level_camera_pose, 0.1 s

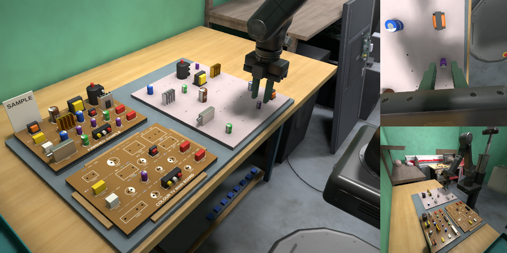R 211 463 760, 1 100 0, 76 0 -65, 27. Camera 1291, 1 60 80, 100 -1 0
R553616440501600500576500435027

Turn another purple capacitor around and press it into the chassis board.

R552616440
